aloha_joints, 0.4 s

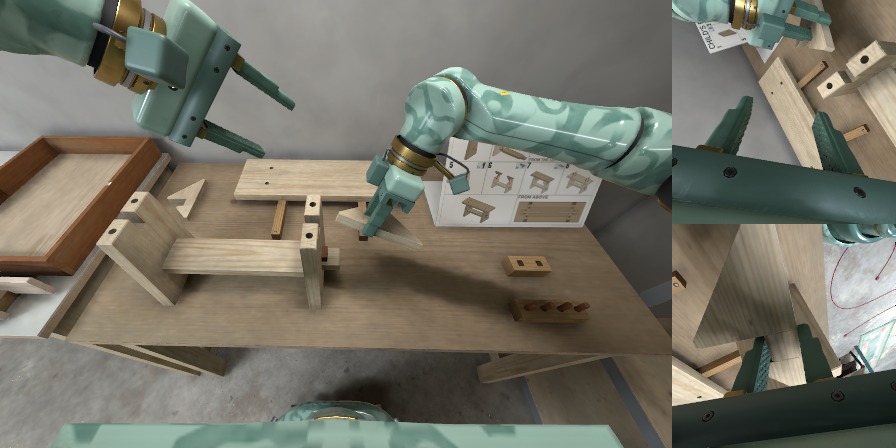R joints 95 35 -87 104 -99 91 -43, 430 -59 980, -22 37 -90, -96 6 27, 28. L joints 102 51 -65 127 -109 80 -92, 441 85 1162, 36 -60 -71, -37 61 -70, 61. Torso joints 300. Base. Head 0 52. Camera 156 0 1328, 61 0 -79, 0 -100 0
[1.780, 0.895, -1.142, 2.215, -1.911, 1.401, -1.602, 0.55, 1.649, 0.608, -1.511, 1.820, -1.734, 1.581, -0.752, 0.26, 0.300, 0.000, 0.000, 0.000, 0.002, 0.908]

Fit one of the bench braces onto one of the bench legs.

[1.777, 0.898, -1.136, 2.222, -1.912, 1.390, -1.607, 0.55, 1.663, 0.554, -1.424, 1.729, -1.640, 1.619, -0.494, 0.00, 0.300, 0.000, 0.000, 0.000, 0.003, 0.908]
